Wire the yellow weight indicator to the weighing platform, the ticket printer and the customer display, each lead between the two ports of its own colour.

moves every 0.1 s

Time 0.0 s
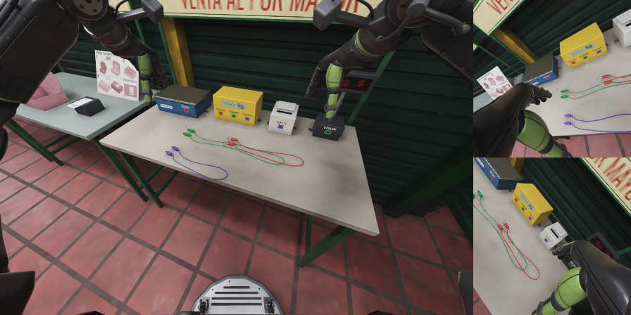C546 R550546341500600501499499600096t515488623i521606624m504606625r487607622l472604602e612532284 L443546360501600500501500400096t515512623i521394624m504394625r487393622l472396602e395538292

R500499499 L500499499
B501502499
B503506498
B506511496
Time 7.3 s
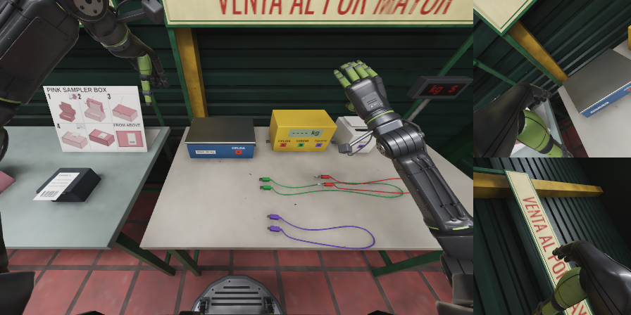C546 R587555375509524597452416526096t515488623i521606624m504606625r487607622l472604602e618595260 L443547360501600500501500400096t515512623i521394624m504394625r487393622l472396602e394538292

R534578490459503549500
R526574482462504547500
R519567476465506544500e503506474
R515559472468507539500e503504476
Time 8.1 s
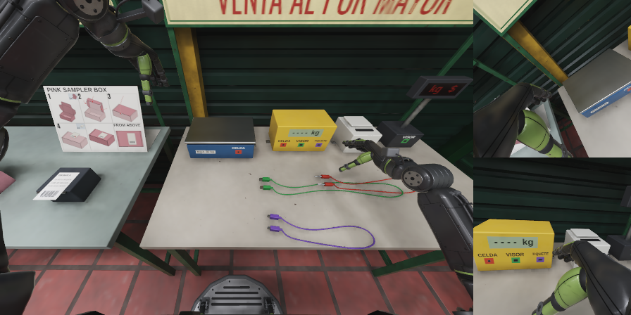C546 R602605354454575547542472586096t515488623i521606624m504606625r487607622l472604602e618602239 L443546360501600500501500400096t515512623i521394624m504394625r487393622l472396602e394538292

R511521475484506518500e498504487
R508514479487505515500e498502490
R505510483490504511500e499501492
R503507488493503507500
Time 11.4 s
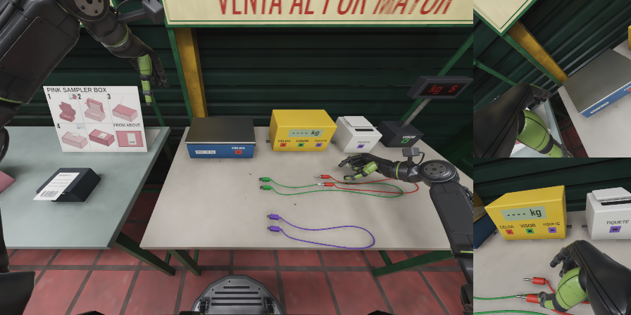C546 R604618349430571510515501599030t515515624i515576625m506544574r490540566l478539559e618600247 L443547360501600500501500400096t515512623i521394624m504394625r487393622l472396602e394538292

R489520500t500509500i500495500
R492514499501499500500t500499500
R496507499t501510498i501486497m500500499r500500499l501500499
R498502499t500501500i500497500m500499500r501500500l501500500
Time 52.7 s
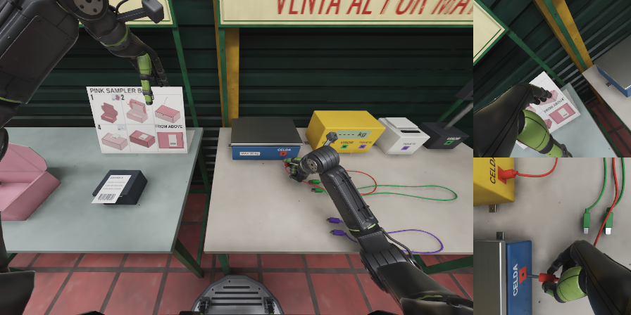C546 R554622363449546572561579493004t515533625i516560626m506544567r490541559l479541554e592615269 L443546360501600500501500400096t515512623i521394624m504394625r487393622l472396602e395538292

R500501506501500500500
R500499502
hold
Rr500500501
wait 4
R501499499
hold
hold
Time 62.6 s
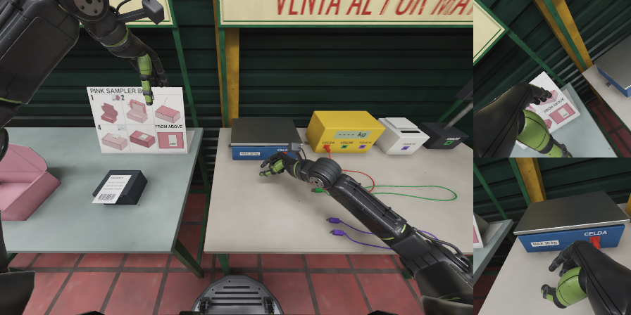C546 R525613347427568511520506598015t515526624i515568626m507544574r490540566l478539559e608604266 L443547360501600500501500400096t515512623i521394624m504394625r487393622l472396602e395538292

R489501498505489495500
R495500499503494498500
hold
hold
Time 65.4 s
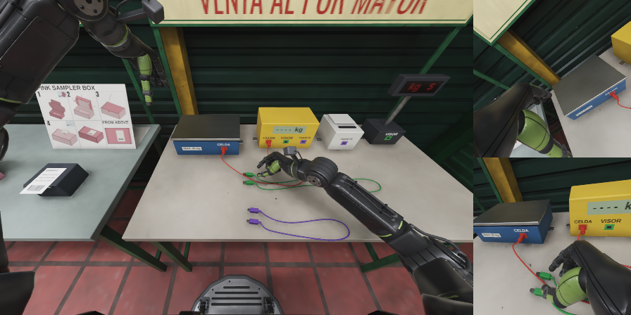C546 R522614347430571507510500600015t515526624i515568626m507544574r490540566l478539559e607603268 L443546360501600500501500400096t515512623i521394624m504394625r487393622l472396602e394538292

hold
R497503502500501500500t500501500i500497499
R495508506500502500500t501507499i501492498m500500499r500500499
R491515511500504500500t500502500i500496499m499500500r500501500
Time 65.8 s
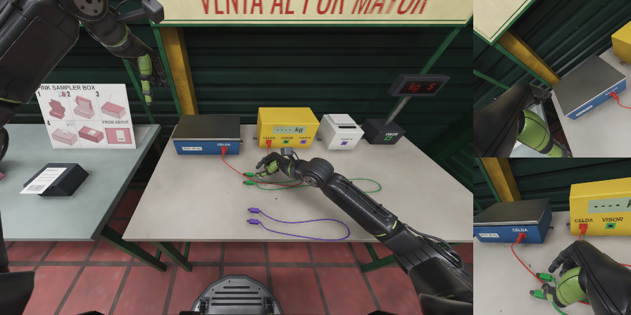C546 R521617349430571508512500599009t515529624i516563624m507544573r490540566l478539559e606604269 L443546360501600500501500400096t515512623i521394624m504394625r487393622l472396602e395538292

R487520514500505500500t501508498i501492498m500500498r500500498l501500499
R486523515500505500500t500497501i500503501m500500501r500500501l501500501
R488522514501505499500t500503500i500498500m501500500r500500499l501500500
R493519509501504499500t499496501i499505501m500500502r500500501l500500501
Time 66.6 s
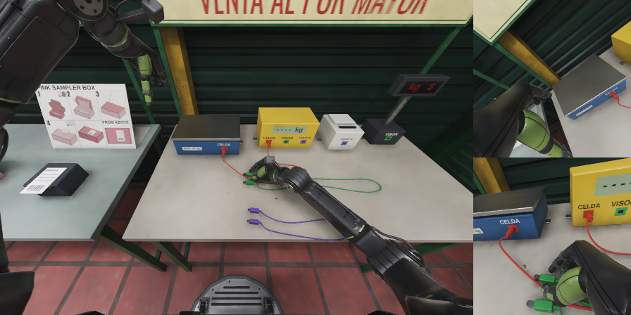C546 R515631356431571514520500598011t515529624i515565626m507543575r490540566l479539560e595613269 L443546360501600500501500400096t515512623i521394624m504394625r487393622l472396602e395538292

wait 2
Rt500504501i501494500
hold
Rt500505500i501494500
Rt500507500i501494500
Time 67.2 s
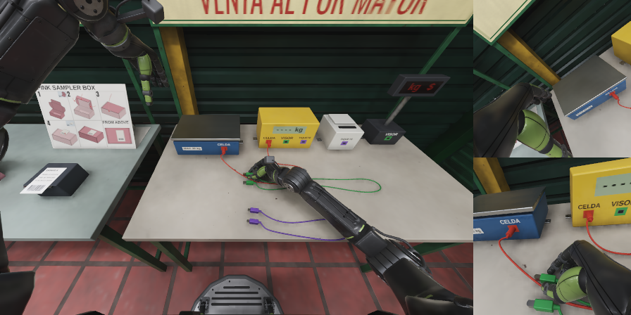C546 R515631356431571514520500598006t515531625i516560626m506543575r490540566l479539560e595613270 L443546360501600500501500400096t515512623i521394624m504394625r487393622l472396602e395538292

Rt499507499i500494500
Rt499505500
Rt500508498i501492498m500500499
Rt500514496i502487496m500500497r500500497l500500498
Rt501518494i503484494l501500497
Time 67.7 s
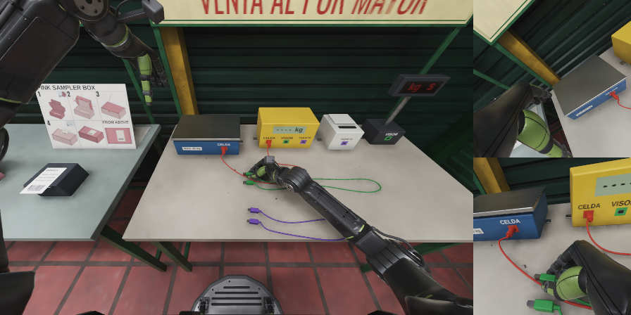C546 R515631356431571514520500598002t516533626i516557626m506544573r490540566l479539559e595613270 L443547360501600500501500400096t515512623i521394624m504394625r487393622l472396602e395538292

Rm500500497r500500497
Rm500500497r500500497l501501497
Rm500500497r500500497
R500498499m500500497r500500497l500500498
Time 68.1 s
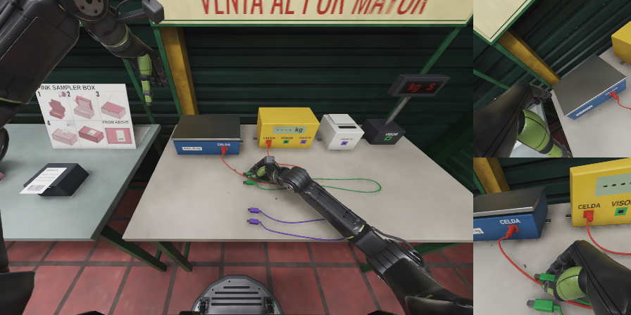C546 R515631356431571514520500598001t516534625i517556626m506544569r490540561l479540555e595613270 L443547360501600500501500400096t515512623i521394624m504394625r487393622l472396602e395538292

R500494499m500500497r500500497l500500498
R501487500499501501500
R503480501498502503500m500500497r500501497l500501498
R508479504496505506500
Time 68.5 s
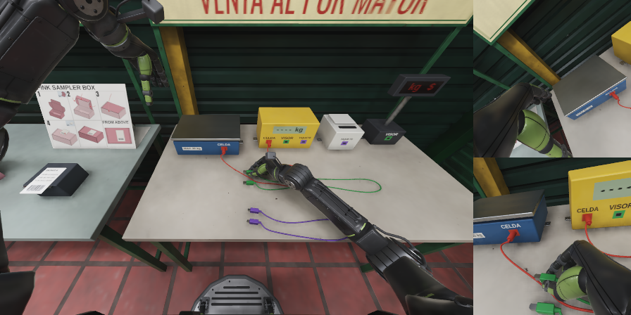C546 R515626356430570514521502598001t515534625i516557626m507544566r490540558l479540553e595612270 L443547360501600500501500400096t515512623i521394624m504394625r487393622l472396602e395538292

R514482507492509509500m500500497l500501498
R518487509488513513500
R522493511485516516500m500501498r499501499l500501499e502499499
R524497511484517518500e502500498
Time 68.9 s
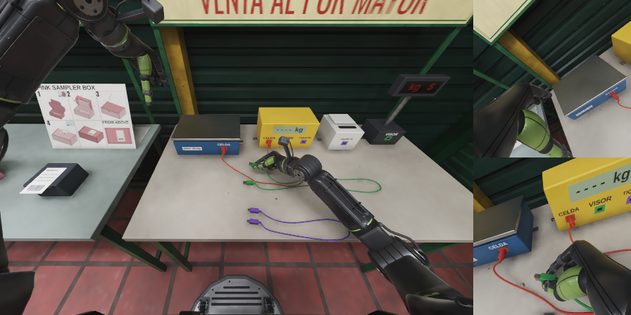C546 R522621360421559516536523590001t515534625i517557626m507544563r490541557l478542551e596611271 L443547360501600500501500400096t515512623i521394624m504394625r487393622l472396602e395538292

R525497511484518519500e500501498
R524498511484518518500r500502499
R523497511484518518500
R523497511484518518500
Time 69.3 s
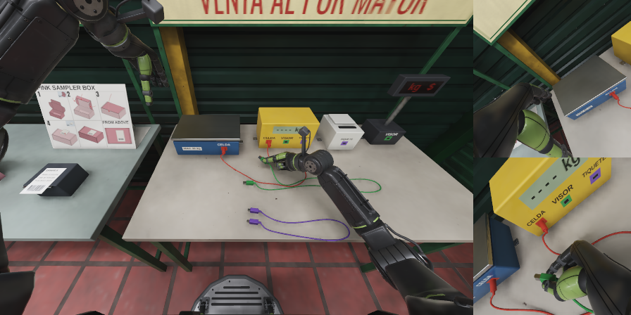C546 R532619366412540526546555570002t515534625i517557626m507545563r490543556l478542551e596612270 L443547360501600500501500400096t515512623i521394624m504394625r487393622l472396602e395538292

R523497511483518519500
R523497511483518519500
R523497511484518518500
R522497511484518518500
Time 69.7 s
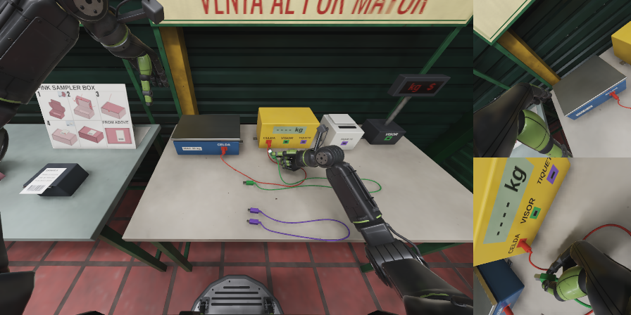C546 R542618372412523542541582541002t515534625i517557626m507545563r490543556l478542551e594613271 L443547360501600500501500400096t515512623i521394624m504394625r487393622l472396602e395538292

R521496511484518518500
R521496511484517518500
R522496511484517518500
R520498512485516517500
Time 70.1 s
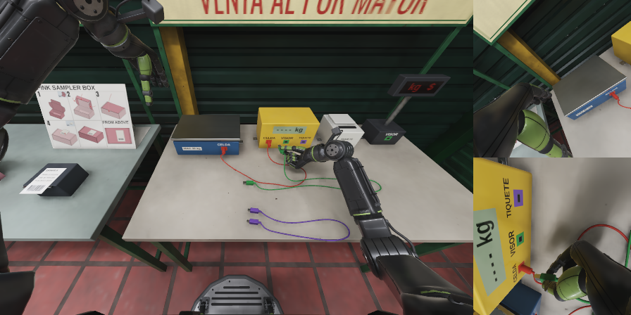C546 R552616377420512559522597510002t515534625i517557626m507545563r490543556l478542551e592612274 L443547360501600500501500400096t515512623i521394624m504394625r487393622l472396602e395538292

R517502514487514514500
R512507516491511510500
R507511517495507506500
R503512515498503503500
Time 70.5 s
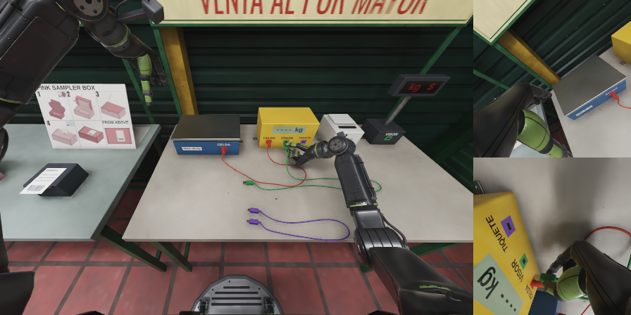C546 R558619385429509570506600493002t515534625i517557626m507545563r490543556l478542551e588610279 L443547360501600500501500400096t515512623i521394624m504394625r487393622l472396602e395538292

R502509511499501501500
R500504506
R500501501
hold
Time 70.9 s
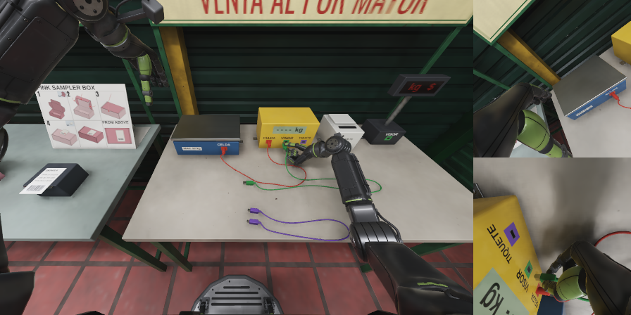C546 R558622388429509570505600492002t515534625i517557626m507545563r490543556l478542551e587609281 L443547360501600500501500400096t515512623i521394624m504394625r487393622l472396602e395538292

hold
R505501501499500503500
R510503503499500506500
R511503504499499506500
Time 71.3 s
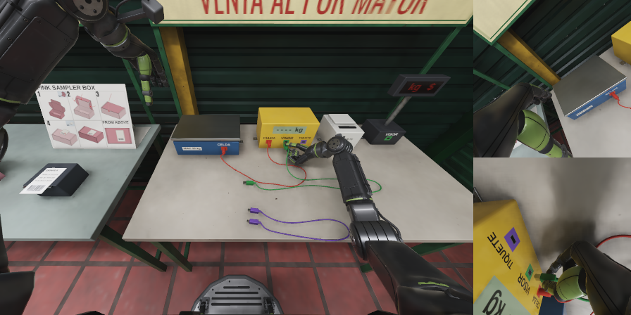C546 R560623389429508570502600491002t515534625i517557626m507545563r490543556l478542551e587609282 L443547360501600500501500400096t515512623i521394624m504394625r487393622l472396602e395538292

R508501503499499504500
R504500501
R501499500500501501500
hold
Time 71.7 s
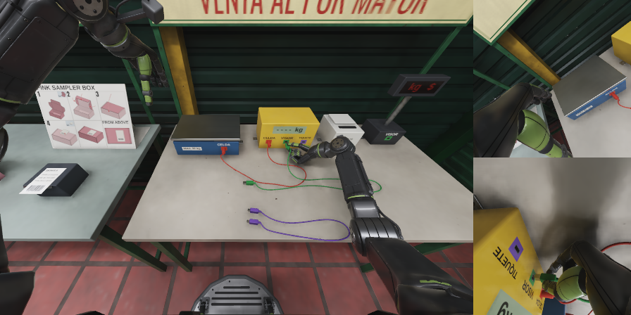C546 R562624390429505570497599490002t515534625i517557626m507545563r490543556l478542551e587607283 L443547360501600500501500400096t515512623i521394624m504394625r487393622l472396602e394538292

hold
R500498500
R499498501500500501500
R499498503
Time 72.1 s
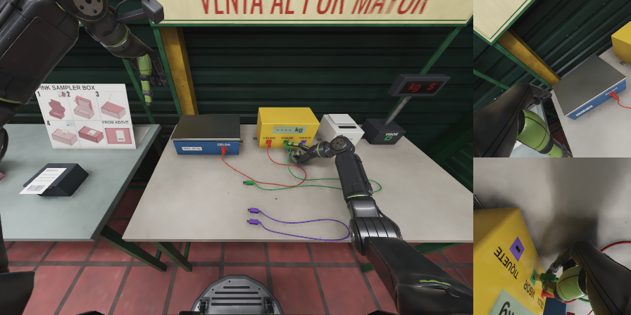C546 R562624391429504570496599490002t515534625i517557626m507545563r490543556l478542551e586607284 L443547360501600500501500400096t515512623i521394624m504394625r487393622l472396602e394538292

R500498505
hold
hold
hold
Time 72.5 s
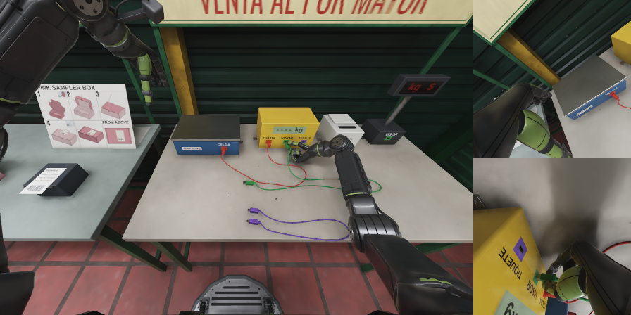C546 R562624392429504570496599490001t515535625i516557626m507545563r490543556l478542551e586606285 L443547360501600500501500400096t515512623i521394624m504394625r487393622l472396602e394538292

R499497503500501499500t502521492i503478491
R499496505t503524491i504475489
R499496506500501500500
R499495506
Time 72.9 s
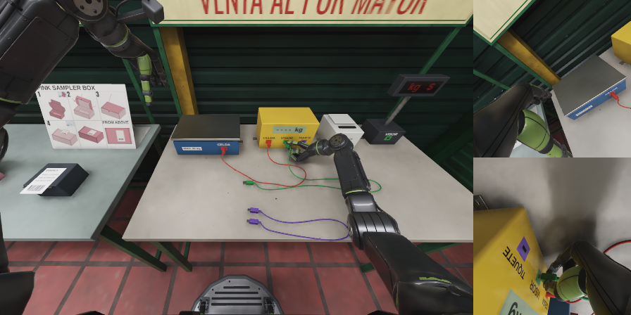C546 R562624394429505571496599489000t514536625i516557626m507545563r490543556l478542551e585605287 L443546360501600500501500400096t515512623i521394624m504394625r487393622l472396602e394538292

R498496505t504523491
hold
R498495504
hold
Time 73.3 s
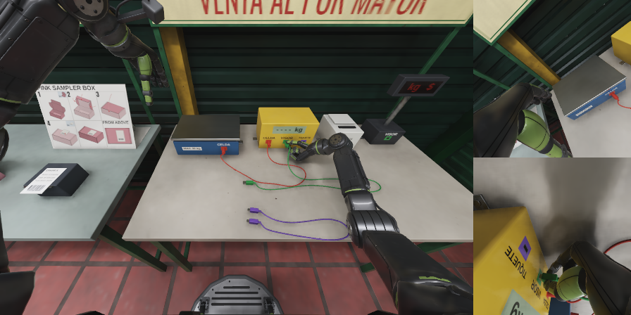C545 R562623394429505571496599489000t514536624i516558626m507545563r490543556l478542551e585605287 L443546360501600500501500400096t515512623i521394624m504394625r487393622l472396602e394538292

hold
hold
R498495506501501500500t507532485i507465481
R497495508501502500500t508537481i509460477
R497495510t508537481
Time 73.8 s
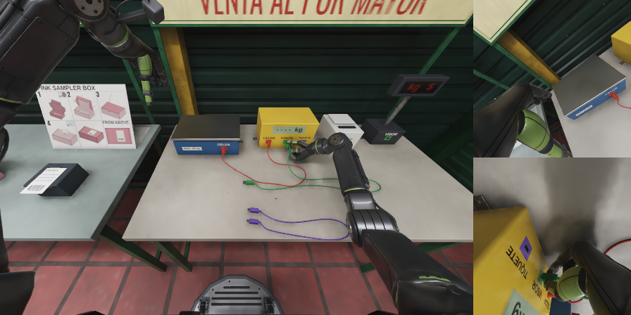C545 R562623395430506571496599488000t513537624i516558626m507545563r490543556l478542551e584604288 L443546360501600500501500400096t515512623i521394624m504394625r487393622l472396602e394538292

R497495510
Rt507537481
hold
R498497503
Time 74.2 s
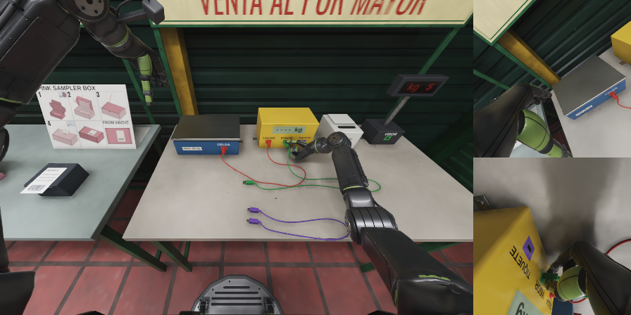C545 R562623396430506571496599488000t513538624i516558627m507545563r490543556l478542551e584604290 L443546360501600500501500400096t515512623i521394624m504394625r487393622l472396602e394538293

R499499500
R499500498
R499500497
R499500498
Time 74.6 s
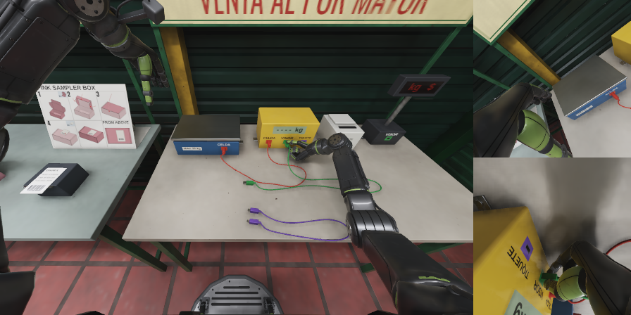C546 R562623395431505572496599490000t514537624i516558627m507545563r490543556l478542551e585605287 L443547360501600500501500400096t515512623i521394624m504394625r487393622l472396602e395538292

hold
hold
R499499499t502520492i504478491
R500498500t499500500i500499500
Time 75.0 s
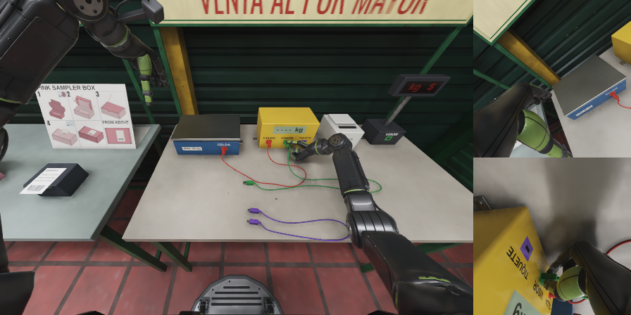C546 R562623395431505572496599490000t514536624i516558627m507545563r490543556l478542551e585605287 L443547360501600500501500400096t515512623i521394624m504394625r487393622l472396602e394538292

Rt500498500i500502500
R500498500t500496500i499504500
Rt501491500i499509499m500500502r500499502l500499501
Rt501489499i499511498m500497504r500496503l501498505
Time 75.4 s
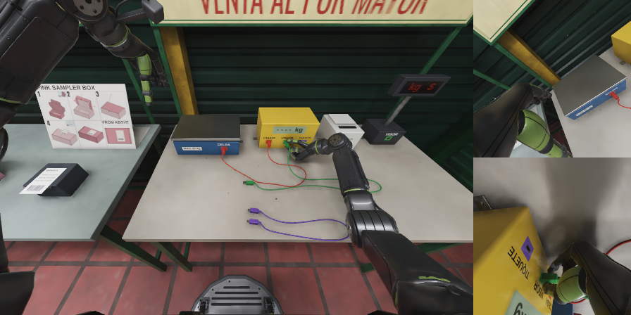C546 R562623395431505572496599490010t514530625i515564626m507545564r490542557l478541552e585605287 L443547360501600500501500400096t515512623i521394624m504394625r487393622l472396602e395538292

R502498497t501494500i499507499m500499507r500499505l500499503
R505497493i500501500m500500504r500499503l501499505
R510495488i500498500m500500506r500501505l500499504e511502491
R513491483m500500505r500499505
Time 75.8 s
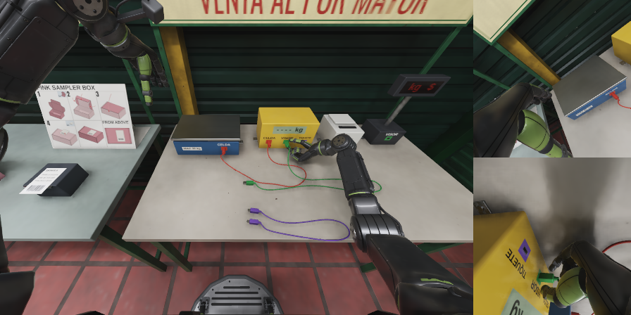C546 R565622392431505572496599490015t514525625i515568626m507543571r490541562l478540558e587606285 L443547360501600500501500400096t515512623i521394624m504394625r487393622l472396602e395538292

R514484479r500499505l500499502
R513477476500499499500r500500502
R507474474503498496500r500500501l501500501
R500474474505497492500
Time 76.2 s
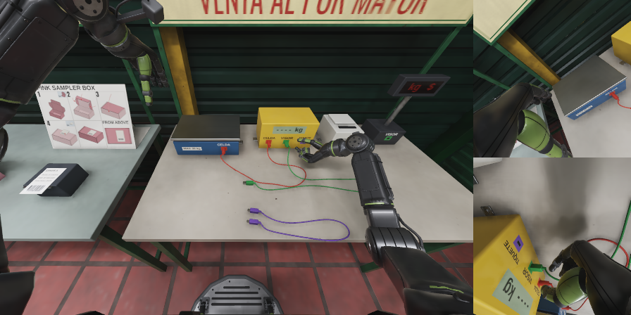C546 R569614383430506571499600491015t515526625i515568625m507543573r490540566l478539559e594608277 L443547360501600500501500400096t515512623i521394624m504394625r487393622l472396602e394538292

R490480476509496487500
R482487477512495483500
R476493477514493479500
R474494478516492477500
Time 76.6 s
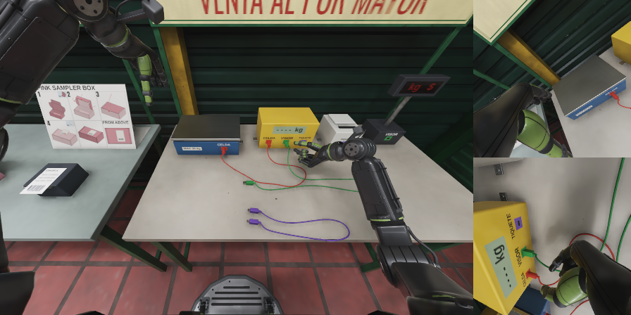C546 R561608372427514567528595511015t515526625i515568625m507543573r490540566l479539559e598611269 L443547360501600500501500400096t515512623i521394624m504394625r487393622l472396602e394538292

R472495478516492476500
R472496478516491477500
R475497480516488479500
R477499482514485480500
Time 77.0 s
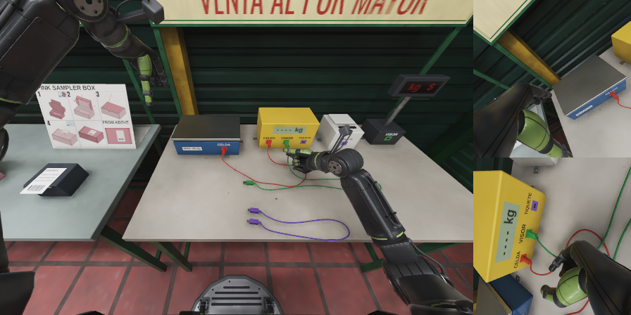C546 R550608363424523560553576538015t515526625i515568625m507543573r490540566l479539559e600613262 L443547360501600500501500400096t515512623i521394624m504394625r487393622l472396602e395538292

R479501484513482481500
R481503485512480483500e514492493
R482504486512478483500
R482504486512478483500
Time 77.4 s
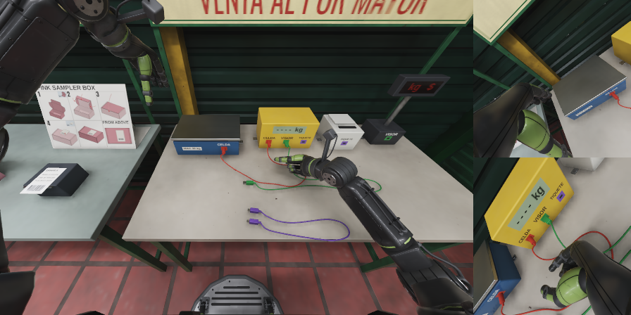C546 R542610357417534544556554563015t515526625i515568625m507543573r490540566l479539559e605610259 L443547360501600500501500400096t515512623i521394624m504394625r487393622l472396602e395538292

R481504486511478483500
R481504486511478483500
R481503486511478484500
R481502486511478484500
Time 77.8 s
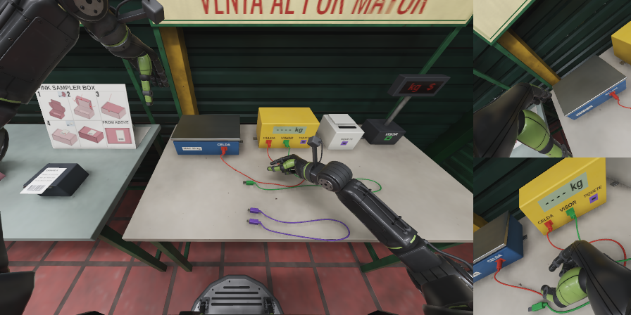C546 R533613350417552522540525588015t515526625i515568625m507543573r490540566l479539559e609606260 L443547360501600500501500400096t515512623i521394624m504394625r487393622l472396602e395538292

R480503486511479483500
R480504486511479484500
R480510487509482486500
R481515489507485489500
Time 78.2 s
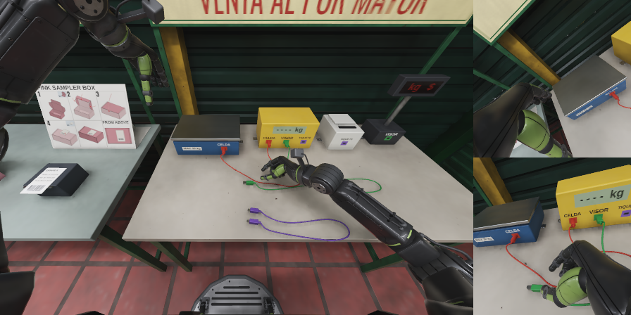C546 R525617344427568509516505599015t515526625i515568625m507543573r490540566l479539559e610603263 L443547360501600500501500400096t515512623i521394624m504394625r487393622l472396602e395538292

R483520493505490493500
R486522497503495496500
R490519497
R494512498
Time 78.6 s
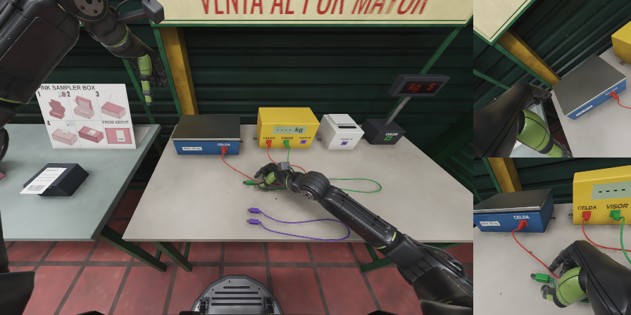C546 R520626343430571506510500600015t515526625i515568625m507543573r490540566l479539559e607607263 L443547360501600500501500400096t515512623i521394624m504394625r487393622l472396602e395538292

R497505499
hold
hold
hold
R496500503t501504499i501497499
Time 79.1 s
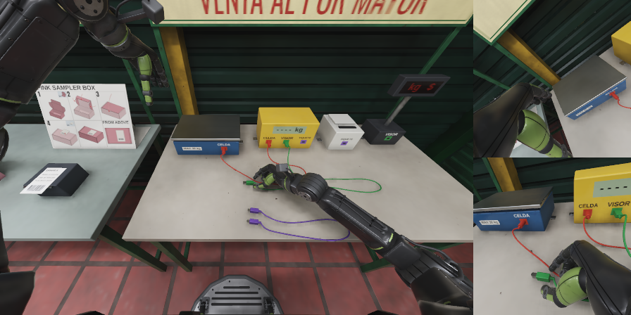C546 R519627343430571507510500600015t515526625i515568625m507543573r490540566l479539559e606608263 L443547360501600500501500400096t515512623i521394624m504394625r487393622l472396602e395538292

R491501506500501500500t501510498i501491498m500500499r500500498l500500499e492504508
R490506506t501504499i501497499m499500501r499500500l500499500e490506507
R492509505501501500500t501508498i501492498m500500498r500500498l500500498e491506502
R496510502t499496501i499505501m500501501r500500501l500500501e494505499
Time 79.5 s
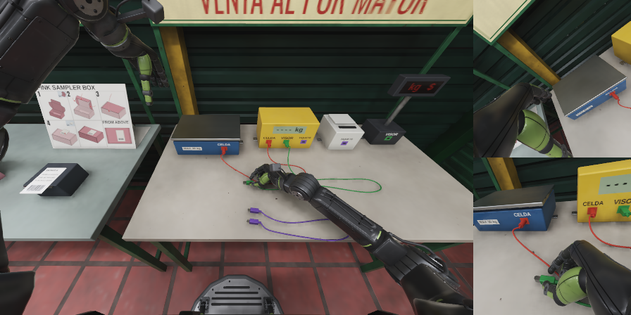C546 R515630346430571508511500599003t516534623i516560623m506543573r490540565l479539558e602610265 L443547360501600500501500400096t515512623i521394624m504394625r487393622l472396602e395538292

R499507500t500502500i500498500m500501500r500501500l500501500
R500504499t500504499i500496499m500500497r500501498l500501498
Rt500497501i500502501m500500501r500500501l500500501
Ri499505501
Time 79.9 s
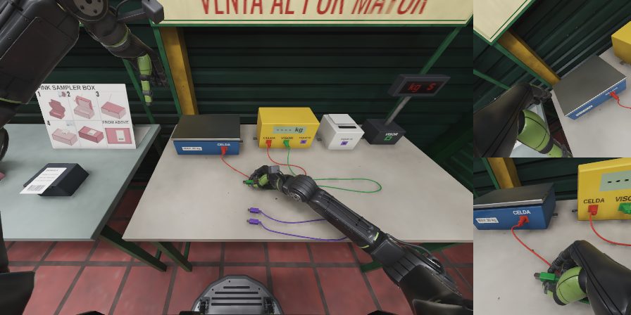C546 R515631346430571508511500599006t515532624i516562624m507543572r490540565l478539558e601611265 L443547360501600500501500400096t515512623i521394624m504394625r487393622l472396602e395538292

Rt499493502i499506502m500500502r500500502l500500501
R501499499t500503501i500498501m500500501l501500500
Rt500506500
Rt500508500i500494500
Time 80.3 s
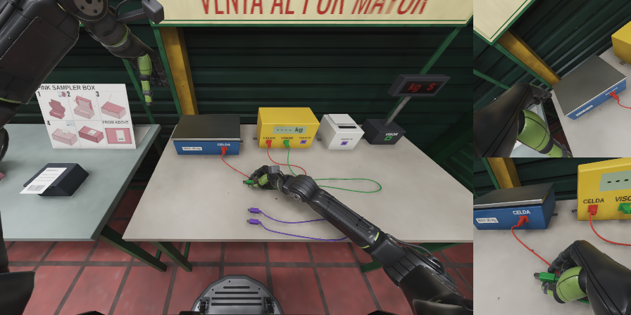C546 R515631346430571508511500599005t515533625i516562626m507543574r490541566l479539559e601611265 L443547360501600500501500400096t515512623i521394624m504394625r487393622l472396602e395538292

Rt500507500i501493500
Rt500506500i501494500
Rt500504499i501496499
Rt500508497i501492497m500500498r500500498l500500499
Rt500510496i501490496m500500497r500500497l500500497
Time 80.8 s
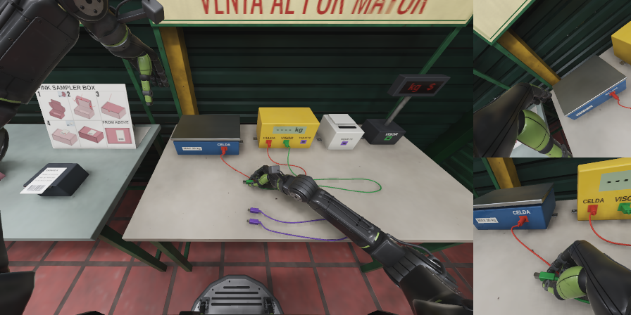C546 R515631346430571508511500599001t515536625i516559626m507544573r490541565l479539559e601611265 L443547360501600500501500400096t515512623i521394624m504394625r487393622l472396602e395538292

Rt500506498i500494498m500500497
Rt500506498m500500497r500500497l500500497
Rm500500497r500500497
R500495499m500500497l500501498
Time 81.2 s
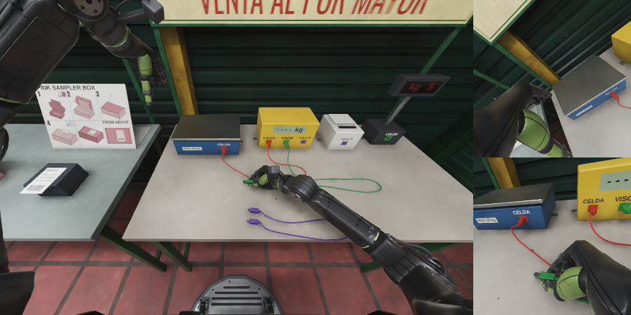C546 R515631346430571508511500599001t515535625i516559626m507544569r490540561l479539555e601611265 L443547360501600500501500400096t515512623i521394624m504394625r487393622l472396602e395538292

R500490499500501501500
R502483501499502502500m500500498r500501498l500501499
R506479502497503503500
R512481505493507507500
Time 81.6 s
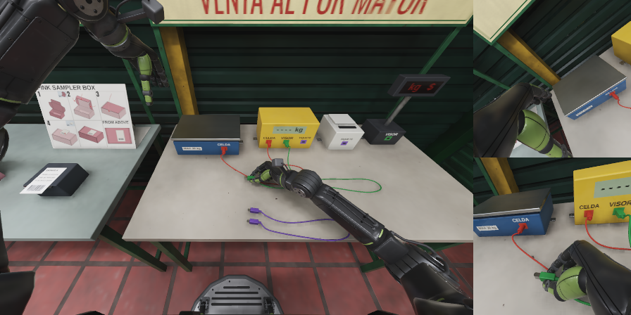C546 R517624346428569508515504599001t515535625i516559626m507544567r490541559l478541554e602609266 L443547360501600500501500400096t515512623i521394624m504394625r487393622l472396602e395538292

R518485508489511511500
R524491510486515514500
R528496512484517516500
R529498513483518518500
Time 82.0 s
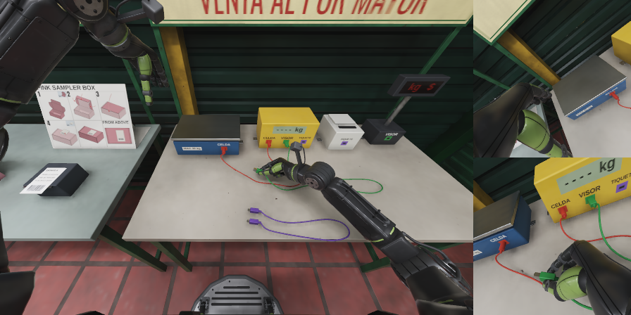C546 R525621351418556511530526592001t515535625i516559626m507544567r490541559l478541554e604608264 L443547360501600500501500400096t515512623i521394624m504394625r487393622l472396602e395538292

R529499512483518518500
R528499512483518517500
R528498512483518517500e503498498
R527498512483518517500e503498499
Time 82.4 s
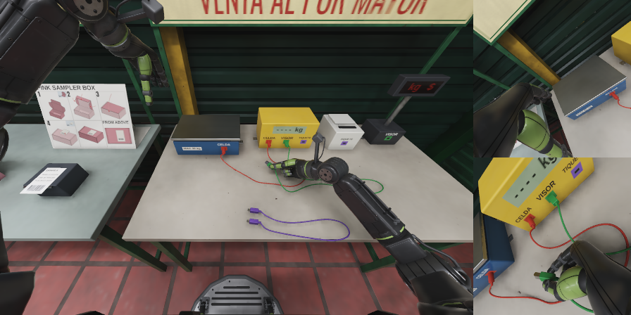C546 R537620357410537523541557571001t515535625i516559626m507544567r490541559l478541554e606608262 L443547360501600500501500400096t515512623i521394624m504394625r487393622l472396602e395538292

R527498512483518517500
R527498511483518517500
R527497511483518517500
R526497511483519517500t501508498i502492498m500500499
